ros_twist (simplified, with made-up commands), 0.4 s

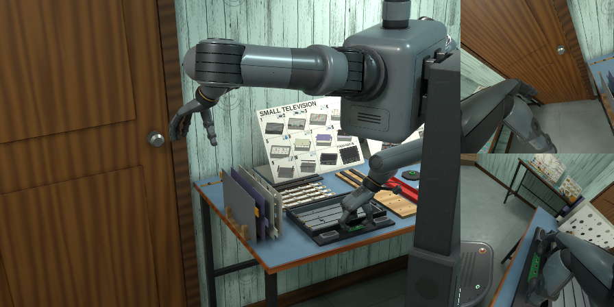R 205 -173 22, 0 0 -100, 64 77 0, 30, tips 17 15 109, 27 77 109, 6 45 64, -14 43 56. L 529 199 402, 0 1 -100, -100 0 0, 96, tips 17 13 122, 29 -106 123, 6 -107 125, -18 -107 121. Base. Camera -432 1310 968, 56 -73 -39, -81 -59 -5

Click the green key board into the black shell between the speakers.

right_twist: {linear: {x: 0.001, y: -0.002, z: -0.017}, angular: {x: 0.00, y: 0.00, z: 0.00}}
right_gripper: {position: 0.015}
right_thumb: {thumb_x: 0.000, thumb_y: 0.000, thumb_z: 0.000}
right_index: {index_x: 0.000, index_y: 0.000, index_z: 0.000}
right_middle: {middle_x: 0.000, middle_y: 0.000, middle_z: 0.000}
right_ring: {ring_x: 0.000, ring_y: 0.000, ring_z: 0.000}
left_twist: {linear: {x: 0.000, y: 0.000, z: 0.000}, angular: {x: 0.00, y: 0.00, z: 0.00}}
left_gripper: {position: 0.096}
left_thumb: {thumb_x: 0.000, thumb_y: 0.000, thumb_z: 0.000}
left_index: {index_x: 0.000, index_y: 0.000, index_z: 0.000}
left_middle: {middle_x: 0.000, middle_y: 0.000, middle_z: 0.000}
left_ring: {ring_x: 0.000, ring_y: 0.000, ring_z: 0.000}
cmd_vel: {linear: {x: 0.000, y: 0.000}, angular: {z: 0.000}}
